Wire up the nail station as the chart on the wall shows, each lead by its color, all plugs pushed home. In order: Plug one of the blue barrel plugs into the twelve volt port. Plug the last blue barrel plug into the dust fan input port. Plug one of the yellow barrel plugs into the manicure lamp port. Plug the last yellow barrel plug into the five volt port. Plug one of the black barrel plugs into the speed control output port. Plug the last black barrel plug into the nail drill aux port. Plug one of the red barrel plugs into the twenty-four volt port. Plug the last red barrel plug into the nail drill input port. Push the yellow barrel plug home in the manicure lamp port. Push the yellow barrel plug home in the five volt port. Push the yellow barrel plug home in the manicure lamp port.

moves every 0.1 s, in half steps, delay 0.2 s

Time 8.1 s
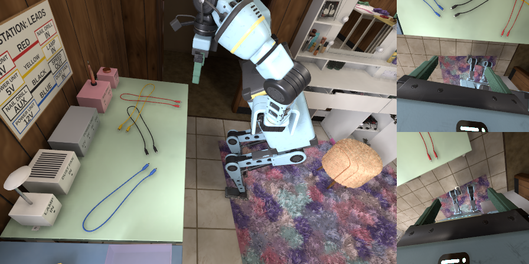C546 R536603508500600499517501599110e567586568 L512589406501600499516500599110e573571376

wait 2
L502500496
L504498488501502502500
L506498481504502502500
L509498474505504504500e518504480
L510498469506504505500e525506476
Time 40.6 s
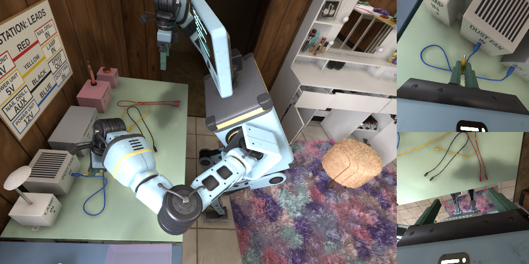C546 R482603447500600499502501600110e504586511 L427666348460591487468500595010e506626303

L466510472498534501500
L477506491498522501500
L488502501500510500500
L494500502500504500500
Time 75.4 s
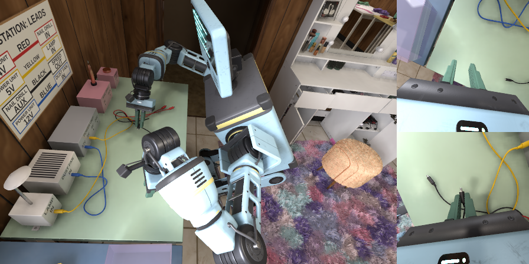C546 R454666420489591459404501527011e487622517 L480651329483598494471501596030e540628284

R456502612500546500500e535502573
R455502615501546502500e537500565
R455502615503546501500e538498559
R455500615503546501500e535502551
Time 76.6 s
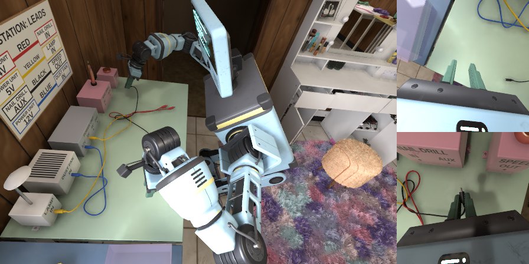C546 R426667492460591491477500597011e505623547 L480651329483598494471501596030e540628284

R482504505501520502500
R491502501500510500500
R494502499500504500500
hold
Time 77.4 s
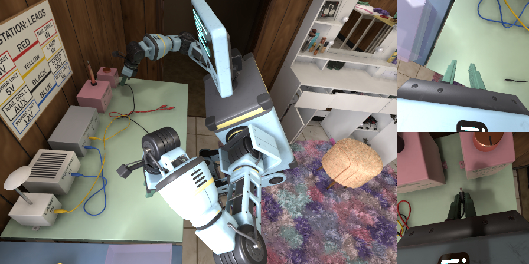C546 R419669496458591500499499600011e502623543 L480651329483598494471501596030e540628284

hold
hold
hold
hold
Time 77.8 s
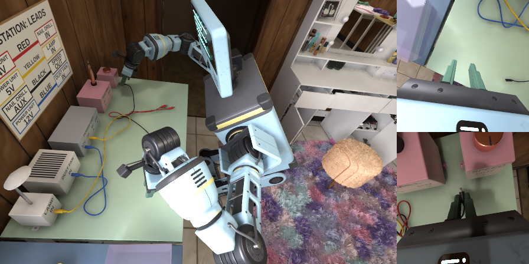C546 R419669496458591500500499600011e502623543 L480651329483598494471501596030e540628284

R499502523500502500500
R497506546
R496510558e520504523
R492512556
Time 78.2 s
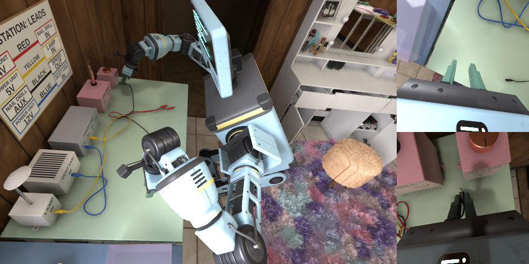C546 R419669500458591501500499600011e504624545 L480651329483598494471501596030e540628284

R487512541
R483516521
R482512510
R485508506
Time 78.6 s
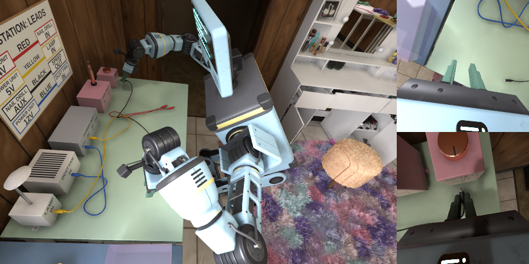C546 R416672509458591500501500600011e505625548 L480651329483598494471501596030e540628284

R483504504
R482502502
R480500499
R477500499
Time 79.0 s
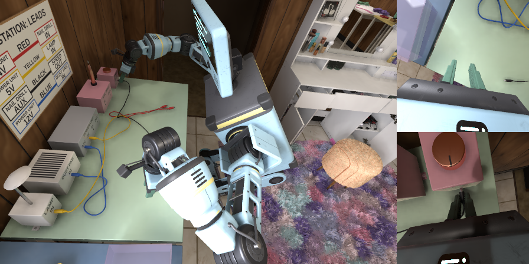C546 R413673510459591500500500600011e503626546 L480651329483598494471501596030e540628284

R480502499
hold
R488500501
hold
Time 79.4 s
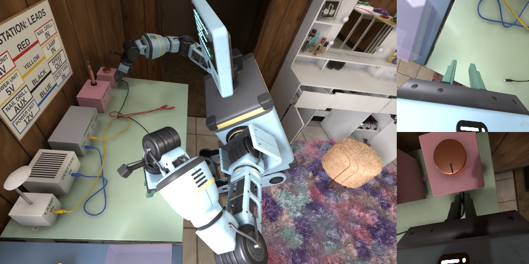C546 R411673510460592501501500600011e502626544 L480651329483598494471501596030e540628284

R490500500
R497500499501500502500
R506498501500500500500
R507498500499500498500
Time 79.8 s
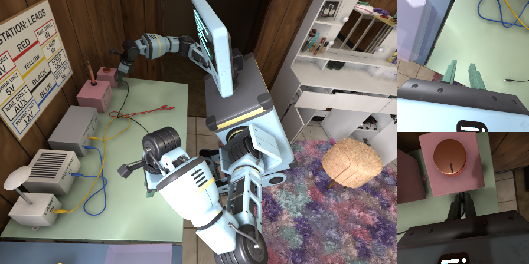C546 R411674510460592501501499600011e502626544 L480651329483598494471501596030e540628284

hold
hold
hold
R507498500501500497520
hold
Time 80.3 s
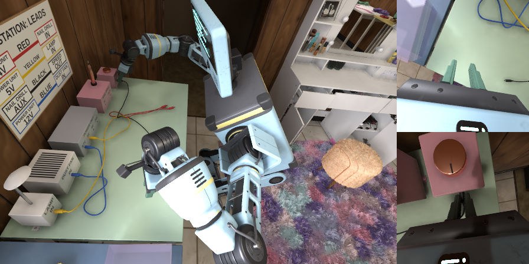C546 R411674510460592500501500600011e502626544 L480651329483598494471501596030e540628284

hold
R500500500
R504488499500498500500
R516464499500494500500
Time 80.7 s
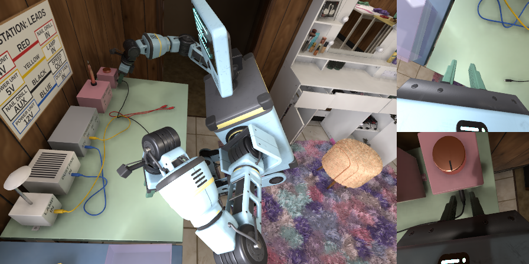C546 R412673511461592501501500600031e502626545 L480651329483598494471501596030e540628284

R537442490500482500500e525476519
R560438474500464500500e536472529
R569450448500454500500
R564474420499452498500
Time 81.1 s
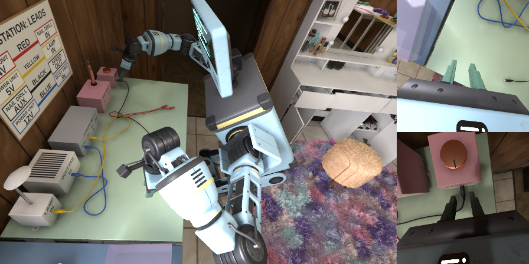C546 R418665509460592497491500600031e507622549 L480651329483598494471501596030e540628284

R557494399499454498500
R551504390499456498500
R550506389499456498500e482492481
R549506391500458500500
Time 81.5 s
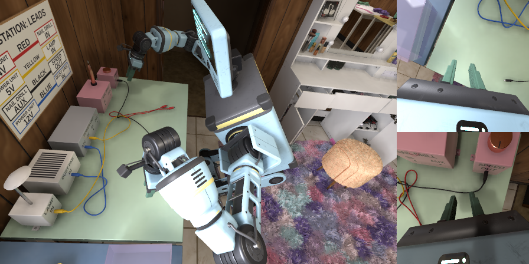C546 R431660491464592483457499590031e508621549 L480651329483598494471501596030e540628284

R551504390498458501500
R551508390497458499500
R552506392499458498500e466494458
R552506392499458498500e465492452
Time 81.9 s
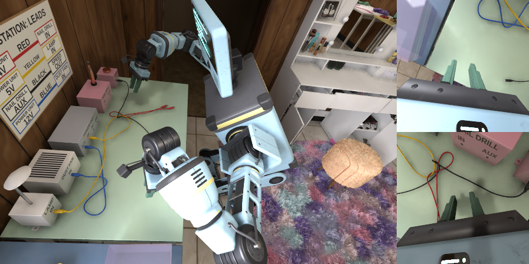C546 R442661467470591473431499573031e502621543 L480651329483598494471501596030e540628284

R551504393497458499500e465494449
R552506395497458499500
R552504395498460501500
R551504393500460500500
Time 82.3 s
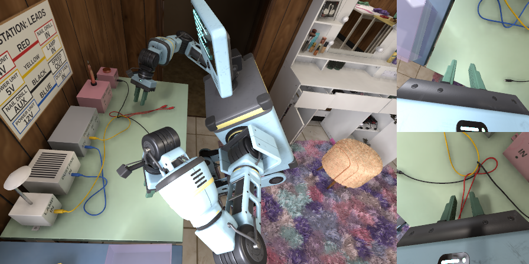C546 R453662444481591464412500548031e494619531 L480651329483598494471501596030e540628284

R552504395499458498500e465502424
R553506394497458499500e468502418
R552504395497460499500e471504415
R553506394497458499500e475510406
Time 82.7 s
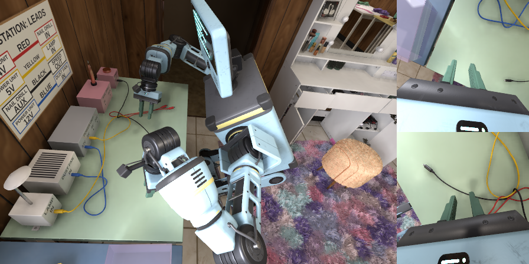C546 R463663423491591460402500522031e488620519 L480651329483598494471501596030e540628284

R548512407500456500500e480518410
R540518427500450500500e485526425
R529522451497452499500e490530446
R515524475497462499500
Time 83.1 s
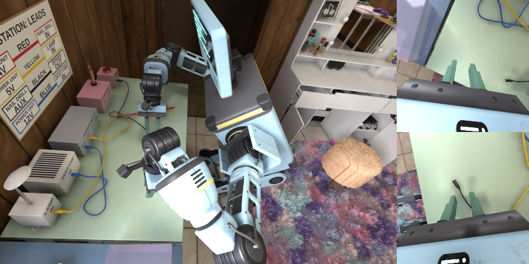C546 R475665399506591460401501485031e482623495 L480651329483598494471501596030e540628284

R507518493500474500500
R502510499500484500500
R500504500
R501504502500498500500
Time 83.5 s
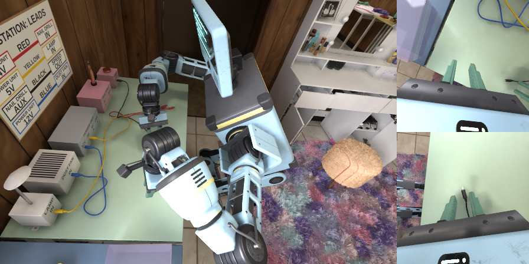C546 R478669395516591462408501462031e481627491 L480651329483598494471501596030e540628284

hold
R500500500
hold
hold
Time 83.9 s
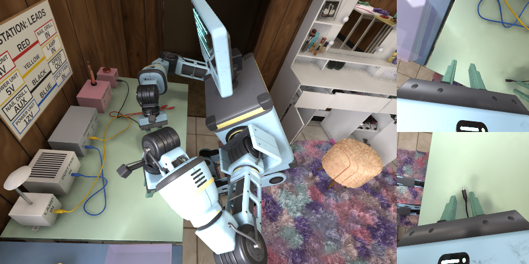C546 R478670394518591462409501459031e481628491 L480651329483598494471501596030e540628284

hold
R499520496500498500500
R502540492500496500500
R503546493
R501538497498498501500
R500526500
